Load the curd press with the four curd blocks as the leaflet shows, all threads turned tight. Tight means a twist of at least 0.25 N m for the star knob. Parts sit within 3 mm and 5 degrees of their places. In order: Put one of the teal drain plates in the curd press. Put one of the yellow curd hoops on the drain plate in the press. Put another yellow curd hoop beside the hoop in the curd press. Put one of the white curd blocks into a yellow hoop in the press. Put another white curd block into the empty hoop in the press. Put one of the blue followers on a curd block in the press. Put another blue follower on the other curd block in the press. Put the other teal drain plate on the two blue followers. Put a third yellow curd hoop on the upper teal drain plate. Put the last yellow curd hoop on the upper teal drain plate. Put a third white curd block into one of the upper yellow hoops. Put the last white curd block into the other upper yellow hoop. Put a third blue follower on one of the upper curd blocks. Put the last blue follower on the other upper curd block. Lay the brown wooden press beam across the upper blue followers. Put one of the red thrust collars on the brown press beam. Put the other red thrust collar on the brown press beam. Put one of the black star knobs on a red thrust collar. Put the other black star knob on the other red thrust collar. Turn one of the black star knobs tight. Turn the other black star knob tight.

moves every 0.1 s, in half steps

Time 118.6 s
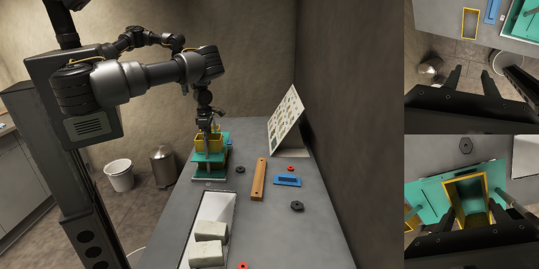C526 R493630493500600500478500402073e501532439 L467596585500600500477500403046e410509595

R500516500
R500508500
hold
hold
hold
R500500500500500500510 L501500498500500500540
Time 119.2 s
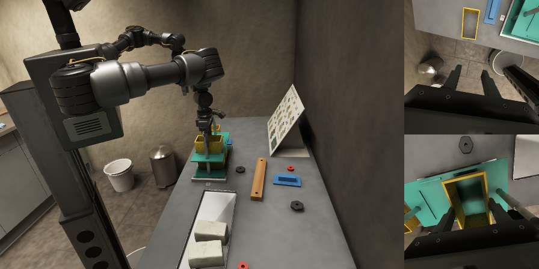C526 R493632493500600500478500402073e501534439 L467596585500600500477500403046e410509595

R500500500500500500509 L501500498500500500540
L500500500500500500540
L500500500500500500538
hold
hold
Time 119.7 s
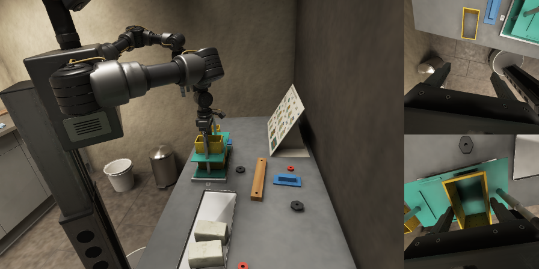C526 R493632493500600500478500402082e501534439 L467596585500600500477500403093e411509595

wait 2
R499498497 L502500501
R499492497 L506504500
R500480500 L515516501
R502466501 L525530500500498500500
R513456485 L537550502500494500500
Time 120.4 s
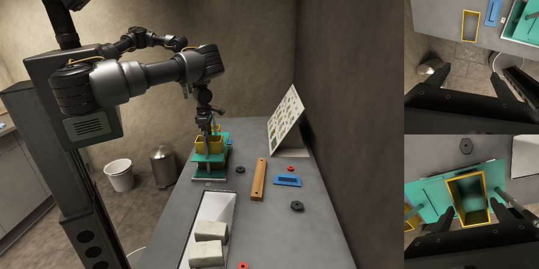C526 R493627493500600500478500402082e501532439 L471600585500600500478500402093e414511594

R534450463 L550572502500492500500
R549452434e537450434 L560590503500490500500
R557456411e541452415 L567600501503490499500
R558460395 L567606501503492499500
R553462387 L566608499501494498500
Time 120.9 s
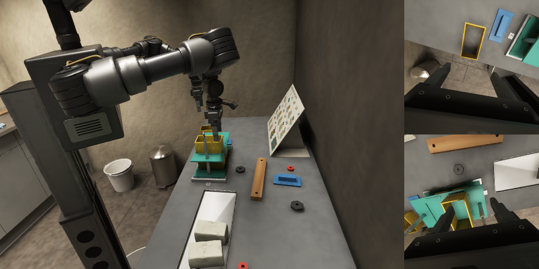C526 R506615473500600500478500402082e511521421 L487625587499600500486500401093e431525587

R546464380 L561606499
R541470379 L557600500
R539474378 L548584501
R539476376e506474380 L537568502
R537476377e498472381 L525546502
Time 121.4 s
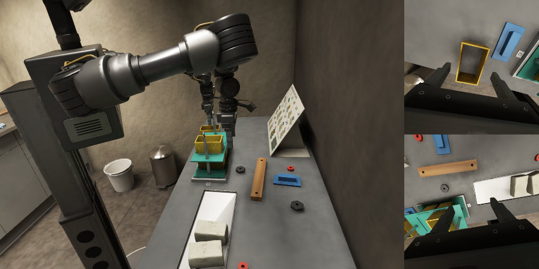C526 R518608441500600500478500402082e516514389 L500647587500600499487499401093e447544572

R535474375 L512528502
R535476375 L506512502
R539476378
R543476377
R548474381e465484402 L500500500
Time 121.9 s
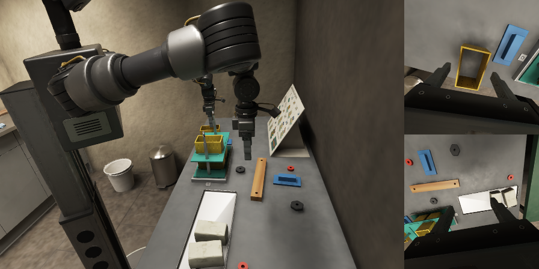C526 R528601409500600500478500402082e511510358 L501650587500600500487500401093e450548568

R549474386e465484417
R546474395e467488430
R539478410e472494446
R530484428
R521490450
